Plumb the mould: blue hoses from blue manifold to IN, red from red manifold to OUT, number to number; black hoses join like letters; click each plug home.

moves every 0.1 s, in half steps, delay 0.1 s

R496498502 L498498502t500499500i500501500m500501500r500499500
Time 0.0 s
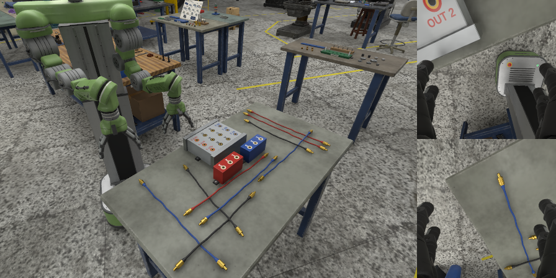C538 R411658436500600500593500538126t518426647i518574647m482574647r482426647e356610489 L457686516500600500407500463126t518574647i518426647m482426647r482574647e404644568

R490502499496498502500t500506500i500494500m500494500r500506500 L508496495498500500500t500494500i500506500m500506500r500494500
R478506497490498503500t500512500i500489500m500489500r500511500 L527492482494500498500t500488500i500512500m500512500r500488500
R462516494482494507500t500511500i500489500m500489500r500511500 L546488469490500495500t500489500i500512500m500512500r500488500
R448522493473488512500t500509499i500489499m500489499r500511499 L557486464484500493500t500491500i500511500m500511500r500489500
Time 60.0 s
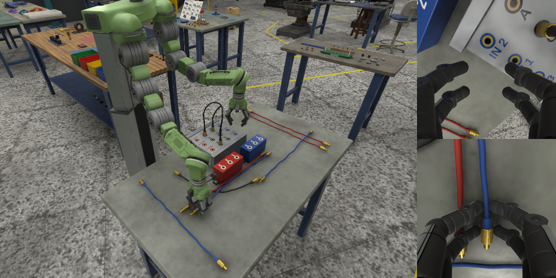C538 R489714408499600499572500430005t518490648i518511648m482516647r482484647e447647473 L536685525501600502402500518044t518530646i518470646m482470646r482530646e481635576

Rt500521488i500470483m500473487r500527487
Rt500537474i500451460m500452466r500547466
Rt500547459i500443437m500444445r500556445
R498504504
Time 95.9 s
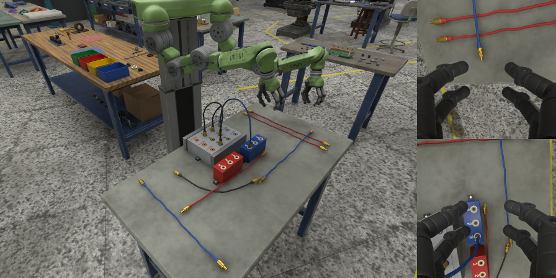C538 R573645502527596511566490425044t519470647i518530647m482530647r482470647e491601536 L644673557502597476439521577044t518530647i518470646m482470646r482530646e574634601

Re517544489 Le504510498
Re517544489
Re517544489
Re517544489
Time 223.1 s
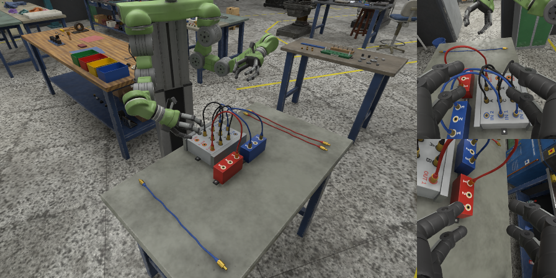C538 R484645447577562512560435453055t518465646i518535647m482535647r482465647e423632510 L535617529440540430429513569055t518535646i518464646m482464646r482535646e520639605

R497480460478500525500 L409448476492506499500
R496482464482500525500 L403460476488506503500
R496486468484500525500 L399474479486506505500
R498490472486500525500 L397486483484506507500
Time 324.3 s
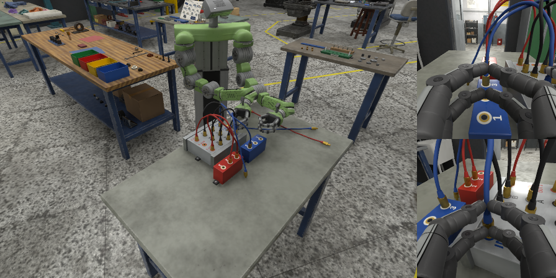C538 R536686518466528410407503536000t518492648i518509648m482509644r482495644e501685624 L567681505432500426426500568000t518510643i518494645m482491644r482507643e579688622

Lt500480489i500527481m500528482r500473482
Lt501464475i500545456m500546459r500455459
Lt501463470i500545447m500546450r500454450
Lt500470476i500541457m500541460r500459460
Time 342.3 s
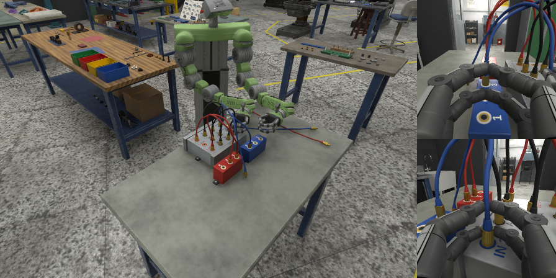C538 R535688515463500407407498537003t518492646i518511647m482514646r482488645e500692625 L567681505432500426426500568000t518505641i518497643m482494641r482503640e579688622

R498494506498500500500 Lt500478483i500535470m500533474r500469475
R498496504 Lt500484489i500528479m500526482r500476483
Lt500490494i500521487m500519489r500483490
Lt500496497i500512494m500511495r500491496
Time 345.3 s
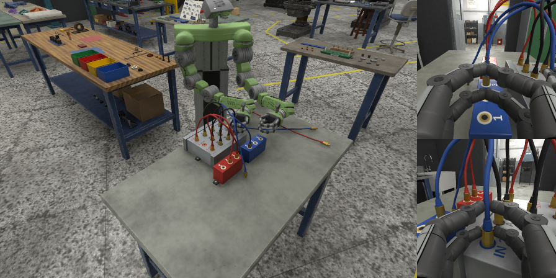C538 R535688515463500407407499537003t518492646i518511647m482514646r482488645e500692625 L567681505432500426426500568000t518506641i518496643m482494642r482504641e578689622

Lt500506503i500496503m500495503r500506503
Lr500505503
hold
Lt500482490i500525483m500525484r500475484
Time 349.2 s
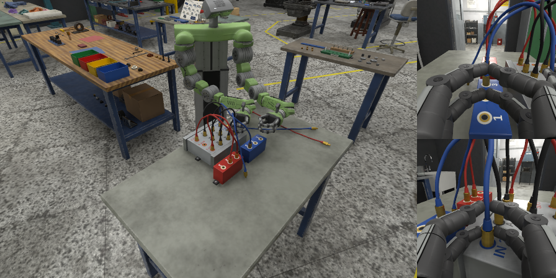C538 R535688515463500407407499537003t518492646i518511647m482514646r482488645e500692625 L567681505432500426426500568000t518508642i518495644m482493642r482506642e578689622

hold
Lt500485493i500521487m500521488r500479488
Lt500468479i500542463m500542466r500458465
Lt500462467i500547445m500548448r500453447
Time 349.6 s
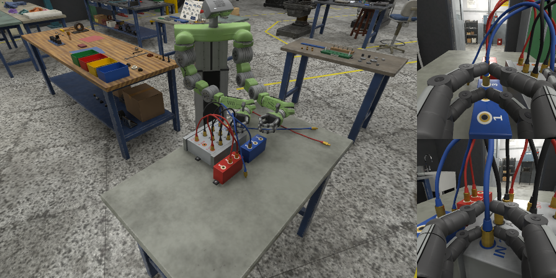C538 R535688515463500407407499537003t518492646i518511647m482514646r482488645e500692625 L567681505432500426426500568000t518506642i518497643m482494642r482504642e578689622

Lt500468474i500542456m500542458r500458458
Lt500474480i500537465m500537468r500464468
Lt500481486i500532474m500530477r500471477
Lt500487491i500525482m500523484r500478484
Lt500493495i500517490m500515491r500485491
Lt500498499i500508496m500507497r500493497
Lt500503502i500499502m500498502r500502502
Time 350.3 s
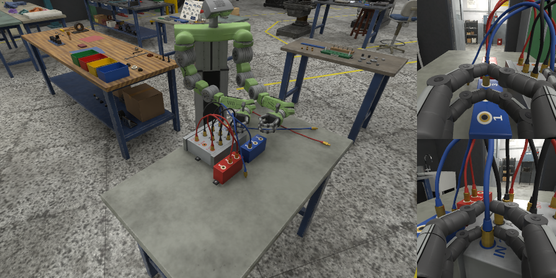C538 R535688515463500407407499537003t518492646i518511647m482514646r482488645e500692625 L567681505432500426426500568000t518507641i518497643m482494641r482504641e578689622

Lt500505503i500495503m500495503r500505503
hold
Lt500492496i500512493m500511494r500490494
Lt500473484i500536472m500535474r500465474
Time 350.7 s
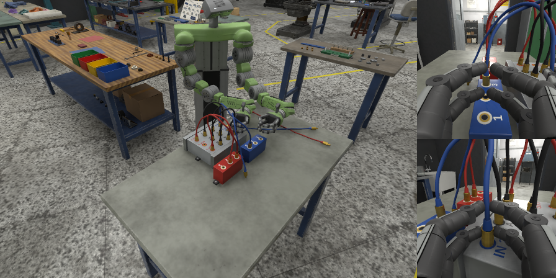C538 R535688515463500407407499537003t518492646i518511647m482514646r482488645e500692625 L567681505432500426426500568000t518510643i518495644m482492643r482507643e578689622

Lt500461469i500548448m500548451r500453451
Lt500466474i500543455m500543458r500457458
Lt500473480i500538465m500537468r500464468
Lt500479485i500533473m500531476r500470476
Lt500485490i500526482m500524484r500477484
Lt500491494i500518489m500516491r500484491
Lt500497498i500509496m500508497r500492497
Lt500503501i500500501m500499501r500501501
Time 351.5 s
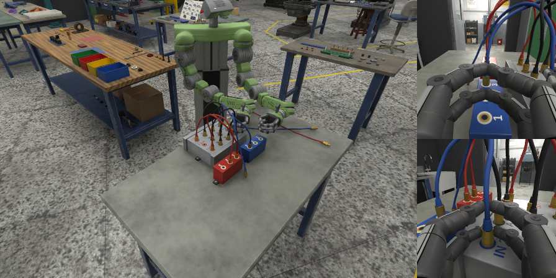C538 R535688515463500407407499537003t518492646i518511647m482514646r482488645e500692625 L567681505432500426426500568000t518506641i518496643m482494641r482504641e578689622

Lt500505502i500495503m500495503r500505503
Lt500504502
Lt500495498i500508496m500508496r500493496
Lt500475485i500533474m500533476r500467476
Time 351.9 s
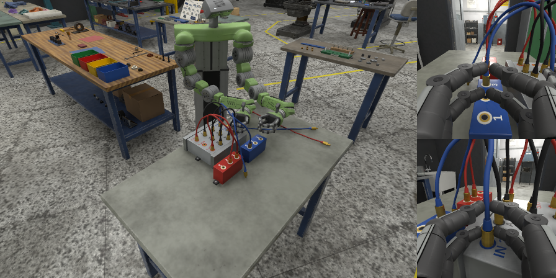C538 R535688515463500407407499537003t518492646i518511647m482514646r482488645e500692625 L567681505432500426426500568002t518511643i518493645m482490644r482508644e578689622

Lt500463471i500547450m500547453r500453453
Lt500466472i500543452r500456455
Lt500472478i500539462m500539465r500462465
Lt500478484i500533471m500533474r500469474
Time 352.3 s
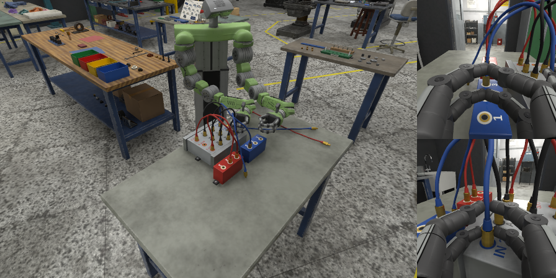C538 R535688515463500407407499537003t518492646i518511647m482514646r482488645e500692625 L567681505432500426426500568000t518505640i518497643m482494641r482503640e578689622

Lt500484490i500527480m500526482r500475482
Lt500490494i500519487m500519489r500483489
Lt500496498i500512494m500511495r500490495
Lt500502501i500503500m500502500r500499500
Lt500506503i500495503m500495503r500505503
Li500496503r500505503
Lt500503502
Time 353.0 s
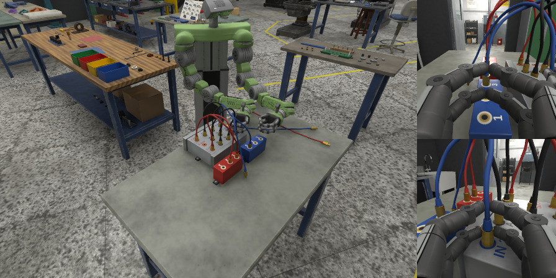C538 R535688515463500407407499537003t518492646i518511647m482514646r482488645e500692625 L567681505432500426426500568000t518510642i518494644m482491643r482507643e578689622

Lt500483492i500523486m500523487r500478487
Lt500467477i500543461m500543464r500457463
Lt500462468i500546446m500547449r500453448
Lt500469475i500541457m500541460r500459459
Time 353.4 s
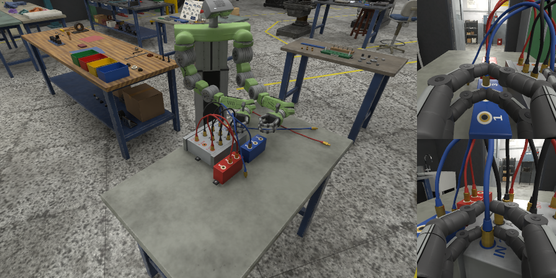C538 R535688515463500407407499537003t518492646i518511647m482514646r482488645e500692625 L567681505432500426426500568000t518506641i518497643m482495641r482504641e578689622

Lt500475481i500536467m500536470r500465469
Lt500481487i500530475m500529478r500471478
Lt500487491i500523483m500522485r500478485
Lt500493496i500516491m500514492r500486492
Lt500499499i500508497m500506497r500494497
Lt500504502i500498502m500497502r500503502
Lt500505503i500496503m500495503r500505503
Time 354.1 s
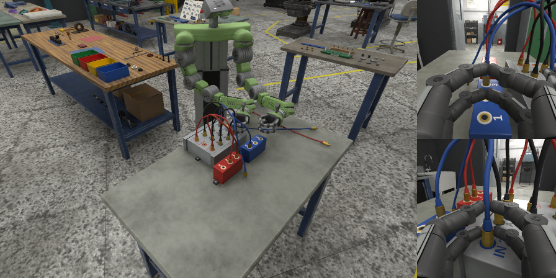C538 R535688515463500407407499537003t518492646i518511647m482514646r482488645e500692625 L567681505432500426426500568000t518507641i518496643m482494642r482505641e578689622

hold
Lt500493498i500510495m500510496r500490496
Lt500474485i500534474m500535476r500466476
Lt500462471i500547450m500548453r500452452
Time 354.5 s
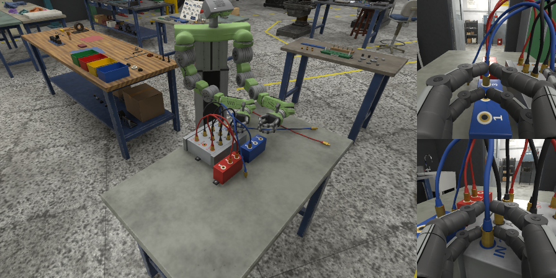C538 R535688515463500407407499537003t518492646i518511647m482514646r482488645e500692625 L567681505432500426426500568000t518508642i518496644m482493643r482505643e578689622

Lt500468476i500542460m500542462r500458461
Lt500475482i500536469m500535471r500465471
Lt500482487i500530477m500529479r500472479
Lt500488492i500522485m500521486r500479486
Lt500494496i500514492m500513493r500488493
Lt500500499i500504498m500503498r500497498
Lt500506503i500495504m500495503r500505503
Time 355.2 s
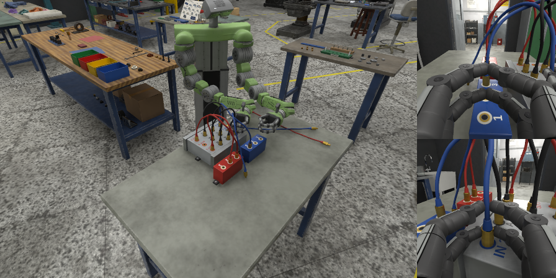C538 R535688515463500407407499537003t518492646i518511647m482514646r482488645e500692625 L567681505432500426426500568000t518507641i518496643m482494642r482505642e578689622

Lt500505502i500495503
Lt500503502i500496502
Lt500483491i500523485m500522486r500478486
Lt500467477i500543461m500543463r500457462
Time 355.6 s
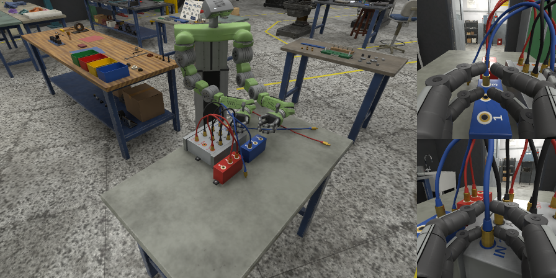C538 R535688515463500407407499537003t518492646i518511647m482514646r482488645e500692625 L567681505432500426426500568003t518511644i518492646m482490644r482508644e578689622

Lt500462468i500546447m500547449r500453448
Lt500469475i500541457m500541460r500459459
Lt500475481i500536467m500536470r500465469
Lt500482487i500531476m500529478r500471478
Lt500487492i500523484m500522486r500479486
Lt500493496i500516491m500514492r500486492
Lt500498500i500507497m500506498r500494498
Lt500504502i500498502m500497502r500503502
Lt500505502i500495503m500495503r500505503
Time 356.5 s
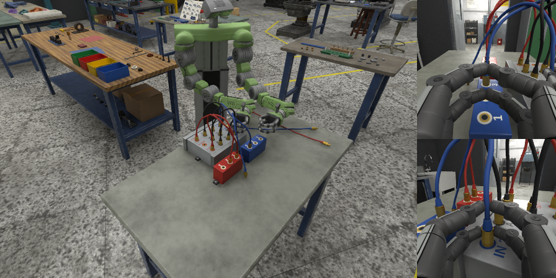C538 R535688515463500407407499537003t518492646i518511647m482514646r482488645e500692625 L567681505432500426426500568000t518507641i518496643m482494641r482505641e578689622

hold
Lt500493498i500510495m500510496r500490496
Lt500474486i500535474m500535476r500466476
Lt500462471i500548450m500548453r500452452
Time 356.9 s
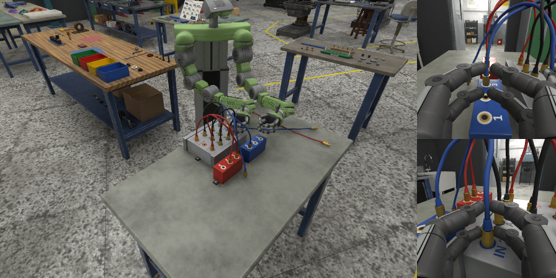C538 R535688515463500407407499537003t518492646i518511647m482514646r482488645e500692625 L567681505432500426426500568000t518510643i518494645m482491644r482507644e578689622

Lm500545454r500455453
Lt500472478i500540461m500539464r500460463
Lt500478484i500535470m500533473r500467472
Lt500484489i500529479m500527481r500473480
Lt500490493i500521486m500519488r500481487
Lt500496497i500512493m500510494r500490494
Lt500502500i500503499m500502499r500498499
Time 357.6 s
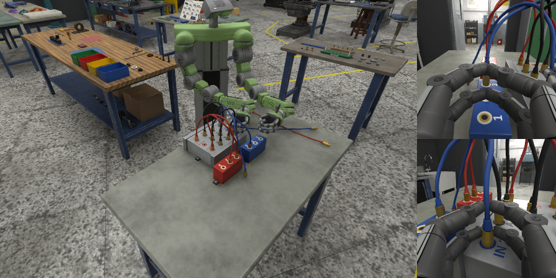C538 R535688515463500407407499537003t518492646i518511647m482514646r482488645e500692625 L567681505432500426426500568000t518506641i518496643m482494642r482504642e578689622

Lt500506503i500495503m500495503r500505503
Li500496503
Lt500503502
Lt500483491i500523485m500523486r500477486
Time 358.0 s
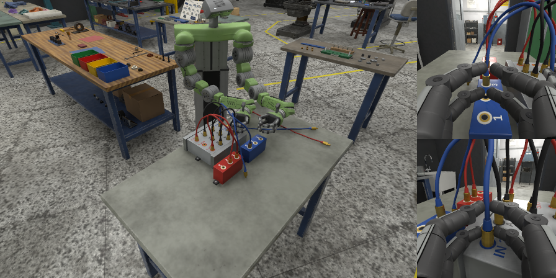C538 R535688515463500407407499537003t518492646i518511647m482514646r482488645e500692625 L567681505432500426426500568003t518512644i518492646m482490644r482509644e578689622

Lt500467477i500543461m500543463r500457463
Lt500462468i500546446m500547449r500453448
Lt500469475i500541458m500541460r500459459
Lt500475481i500536467m500535470r500465469
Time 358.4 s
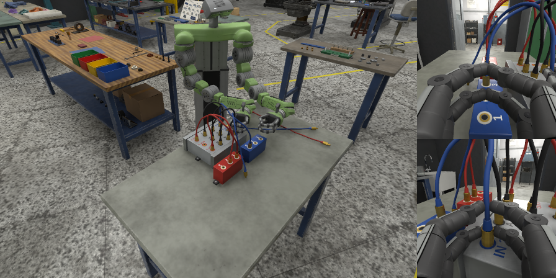C538 R535688515463500407407499537003t518492646i518511647m482514646r482488645e500692625 L567681505432500426426500568000t518505640i518497643m482495641r482504641e578689622

Lt500481487i500530476m500529478r500471478
Lt500487492i500523484m500522486r500478485
Lt500493496i500516491m500514492r500486492
Lt500499500i500508497m500506498r500494498
Lt500505502i500498502m500497502r500503502
Lt500505503i500496503m500495503r500505503
Lt500504502
Lt500493498i500510495m500510496r500490496
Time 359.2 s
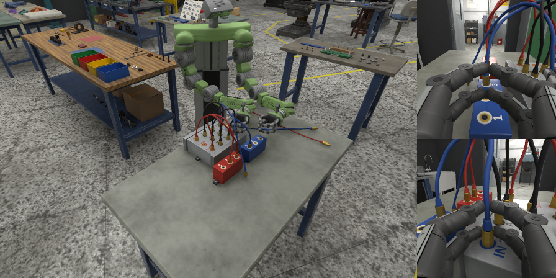C538 R535688515463500407407499537003t518492646i518511647m482514646r482488645e500692625 L567681505432500426426500568000t518510642i518494645m482492643r482507643e578689622

Lt500474485i500534474m500535476r500466475
Lt500462471i500547450m500548453r500452452
Lt500465471m500545454r500455453
Lt500471478i500540462m500539464r500461464
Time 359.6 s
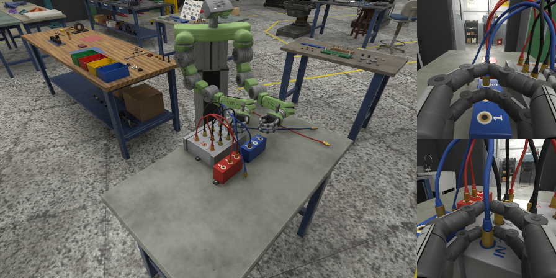C538 R535688515463500407407499537003t518492646i518511647m482514646r482488645e500692625 L567681505432500426426500568000t518505642i518497643m482495642r482504641e578689622

Lt500477484i500535471m500533473r500467473
Lt500483489i500528479m500527481r500474481
Lt500489493i500520487m500519488r500481488
Lt500496497i500512493m500510494r500490494
Lt500502500i500503499m500502499r500498499
Lt500506502i500495503m500495503r500505503
hold
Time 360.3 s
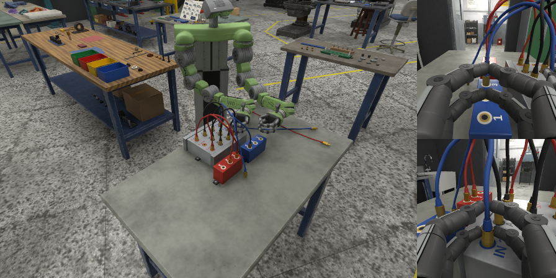C538 R535688515463500407407499537003t518492646i518511647m482514646r482488645e500692625 L567681505432500426426500568000t518509642i518495644m482493643r482506643e578689622

Lt500503502i500496502
Lt500483492i500523485m500523486r500477486
Lt500466478i500543462m500543464r500457463
Lt500462468i500546447m500547449r500453448
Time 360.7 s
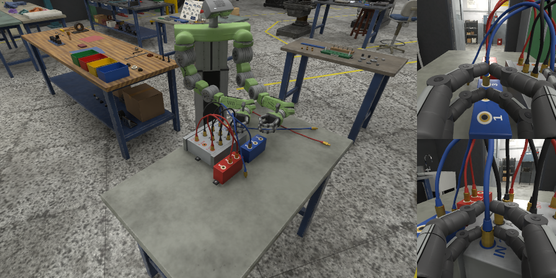C538 R535688515463500407407499537003t518492646i518511647m482514646r482488645e500692625 L567681505432500426426500568000t518507642i518497643m482495642r482504642e578689622

Lt500469475i500541458m500541460r500459459
Lt500475480i500536467m500536469r500465468
Lt500481486i500531476m500529478r500471477
Lt500487491i500524484m500522485r500478485
Lt500493496i500516491m500514492r500486492
Lt500498499i500507497m500506497r500494497
Lt500504502i500498502m500497502r500503502
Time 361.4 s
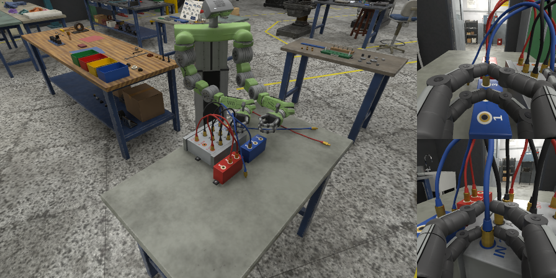C538 R535688515463500407407499537003t518492646i518511647m482514646r482488645e500692625 L567681505432500426426500568000t518507641i518497643m482494641r482504641e578689622

Lt500505502i500495503m500495503r500505503
hold
Lt500493498i500509496m500510496r500490496
Lt500474485i500534474m500535476r500466475
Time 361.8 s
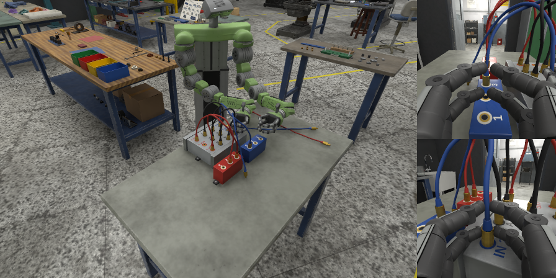C538 R535688515463500407407499537003t518492646i518511647m482514646r482488645e500692625 L567681505432500426426500568003t518512643i518493645m482490644r482509644e578689622

Lt500462471i500547450m500548453r500452452
hold
Lt500471478i500540462m500539464r500461464
Lt500478484i500535471m500533473r500467473
Lt500484489i500528479m500527481r500474481
Lt500489493i500520487m500519488r500481488
Lt500496497i500512493m500510494r500490494
Lt500501500i500503499m500502499r500498499
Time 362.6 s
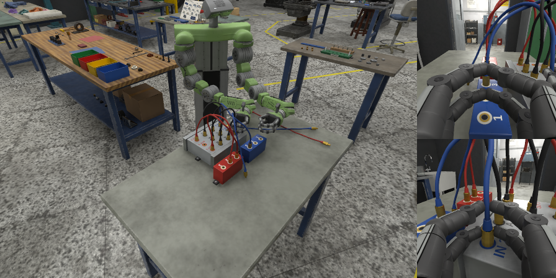C538 R535688515463500407407499537003t518492646i518511647m482514646r482488645e500692625 L567681505432500426426500568000t518506641i518496643m482495642r482504642e578689622

Lt500506503i500495503m500495503r500505503
hold
Lt500503502
Lt500483491i500523485m500523486r500477486
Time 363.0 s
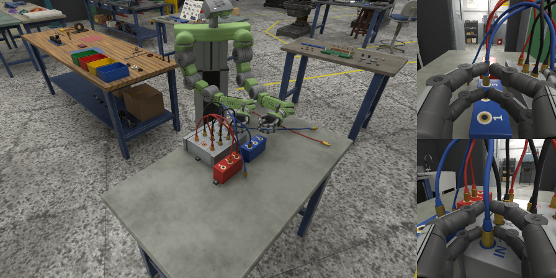C538 R535688515463500407407499537003t518492646i518511647m482514646r482488645e500692625 L567681505432500426426500568002t518511643i518493645m482491644r482508644e578689622

Lt500466477i500543461m500543463r500457463
Lt500462468i500546446m500547449r500453448
Lt500469475i500541458m500541460r500459459
Lt500475481i500537467m500535470r500465469
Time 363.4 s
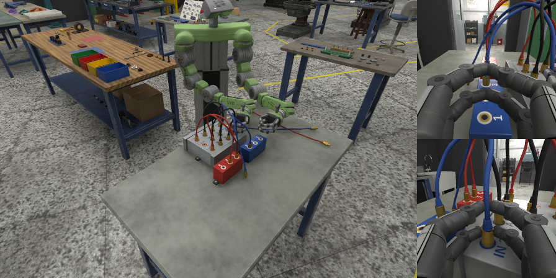C538 R535688515463500407407499537003t518492646i518511647m482514646r482488645e500692625 L567681505432500426426500568000t518505641i518497642m482495641r482504641e578689622

Lt500482487i500531476m500529478r500471478
Lt500487492i500524484m500522486r500478485
Lt500493496i500516491m500514492r500486492
Lt500498499i500507497m500506498r500494497
Lt500504502i500498502m500497502r500503502
Lt500505502i500495503m500495503r500505503
Lt500504502
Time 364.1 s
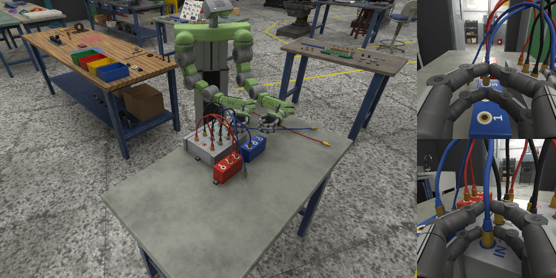C538 R535688515463500407407499537003t518492646i518511647m482514646r482488645e500692625 L567681505432500426426500568000t518509642i518495644m482492643r482506643e578689622

Lt500493498i500510495m500510496r500490496
Lt500474486i500535474m500535476r500466476
Lt500462471i500547450m500548453r500452452
Lt500465471m500545454r500455453
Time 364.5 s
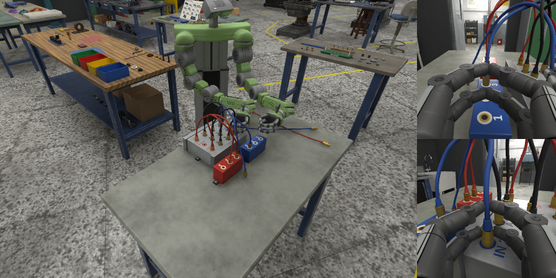C538 R535688515463500407407499537003t518492646i518511647m482514646r482488645e500692625 L567681505432500426426500568000t518506642i518497643m482495642r482504642e578689622

Lt500471477i500540461m500539464r500460463
Lt500478483i500535470m500533473r500467472
Lt500484489i500528479m500526481r500473480
Lt500490493i500521486m500519488r500481487
Lt500496497i500512493m500510494r500490494
Lt500501500i500503499m500502499r500498499
Lt500505503i500495503m500495503r500505503
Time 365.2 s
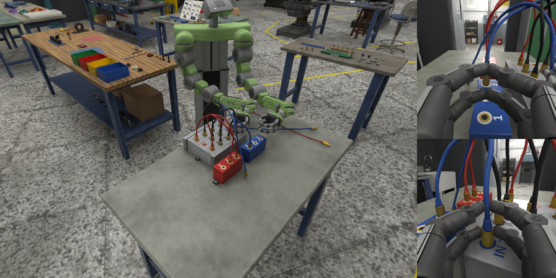C538 R535688515463500407407498537003t518492646i518511647m482514646r482488645e500692625 L567681505432500426426500568000t518507641i518496643m482494642r482505642e578689622

hold
hold
Lt500484491i500523485m500523486r500477486
Lt500467477i500543462m500543464r500457463
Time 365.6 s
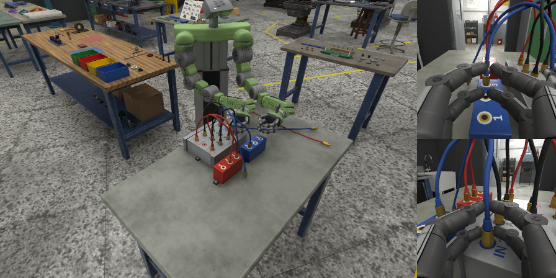C538 R535688515463500407407498537003t518492646i518511647m482514646r482488645e500692625 L567681505432500426426500568002t518511644i518492645m482490644r482509644e578689622

Lt500462468i500546446m500546450r500454449
R498496504t500538471i500449454m500450459r500547461 Lt500471476i500539459m500539461r500461460
R498496506t500511491i500476484m500477487r500521488 L498498504t500495494i500513488m500514489r500487489
Rt500481500i500514499m500511500r500487501 L500498506t500522504i500480504m500481505r500521505
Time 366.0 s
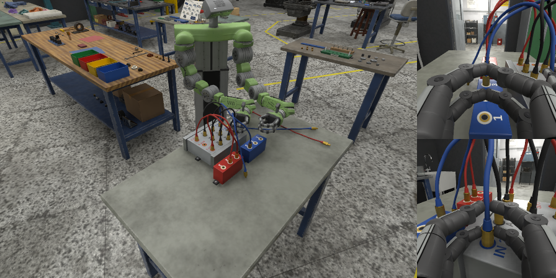C538 R535688515463500407407498537003t518492646i518511647m482514646r482488645e500692625 L567681505432500426426500568000t518505640i518496642m482495640r482504640e578689622

R500496506t500473501i500525500m500521501r500477502 Lt500529505i500470506m500471506r500530506
R505494520t500470501i500531501m500525501r500475501
R511494539t500485501i500520501m500518501r500483501 L498496500t500511502i500484503m500484503r500516503
R510488557500498500500t500497500i500507500m500506500r500494500 L510496505t500501501i500496500m500496501r500504501
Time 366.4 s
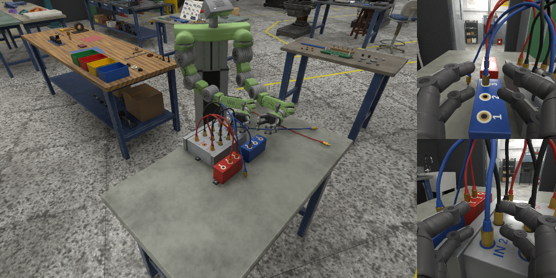C538 R536687517464500407407498536046t518467647i518529647m482530646r482470647e500692626 L567681505432500426426500568041t518530644i518473647m482473646r482527646e579689622

R501478572502494498500i500499500r500501500 L529492512498500500500t500497501i500501500m500501500r500499500
R473474578504484498500t500502500m500498500 L553490524496502502500t500497501i500502500m500503500r500497500
R439468576504476498500 L570486531496504504500t500497501i500503500m500503500r500497500
R411468568502474500500 L576486533496504504500m500503500r500497500
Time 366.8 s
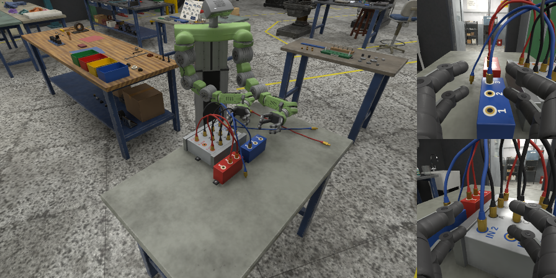C538 R534683532472502404404498528055t518464647i518536646m482536646r482465646e488699640 L575680508432498427427501568044t518530646i518470648m482469646r482530646e584688623

R400470560502476500500 L572486531496504502500t500498500i500502499
R394474551500482500500 L564488526496504502500m500502500r500498500
R393478543500488500500 L559488520t500499500i500501499
R392482533500498502500 L547490515500500500500i500501500
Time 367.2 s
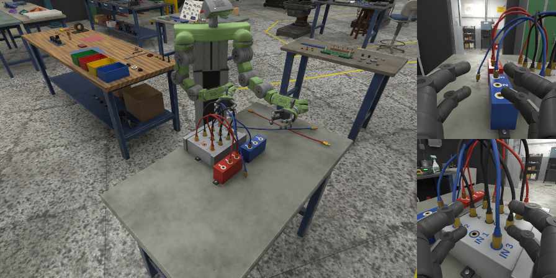C538 R517678543486504401401498514055t518465647i518535646m482535646r482465646e471704651 L589677514430495429429501570040t518528646i518472647m482472646r482528646e590685623

R390484523498508502500 L537488512502498498500t500499500m500501500r500499500
R389484513498520502500 L528488508502498496500
R387486505500528500500 L520488505504498494500t500499500i500501500m500501500r500499500
R388484503500530500500 L518490505504498494500m500501500
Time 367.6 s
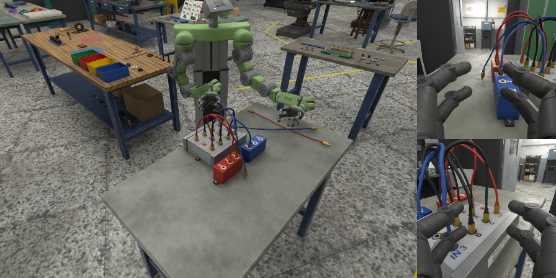C538 R496674548483503401401497517055t518465647i518535646m482535646r482465646e458704661 L598675516430496428428501570038t518527646i518473647m482473646r482527646e595682623

R387484507502528500500 L522490507504500494500
R393482513502522500500 L527490512
R401480518502514500500 L531490514502500496500
R417482519502508500500 L529490514
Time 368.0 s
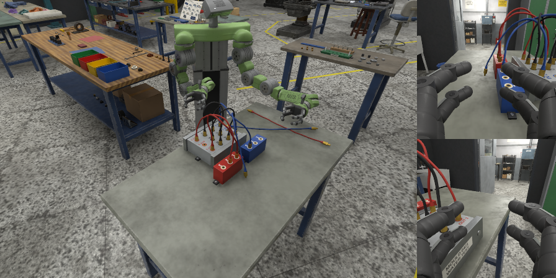C538 R473671549466504406406497534055t518465647i518535646m482535646r482465646e456703665 L603674517430500428428502570037t518526646i518474647m482474646r482526646e598679623

R433486520502506498500 L527490512
R459492513 L517494509
R482496507500502500500
hold
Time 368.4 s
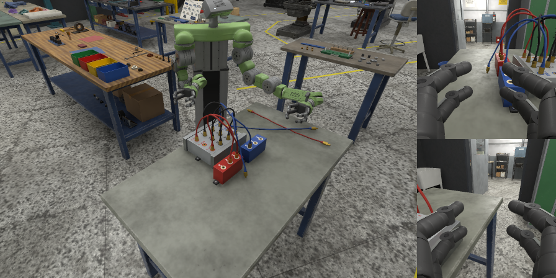C538 R459668552463506407407497537055t518465647i518535646m482535646r482465646e453702671 L609673520430501428428502570037t518526646i518474647m482474646r482526646e601676623

hold
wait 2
R498500502
R498502500
hold
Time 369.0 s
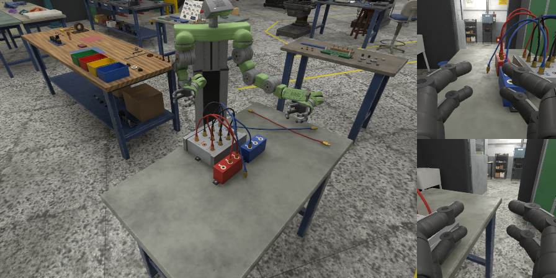C538 R459668552462505407407497537055t518465647i518535646m482535646r482465646e453702671 L608673520431501428428502569037t518526646i518474647m482474646r482526646e601676623

hold
hold
B501499500
B507493498
B517483495
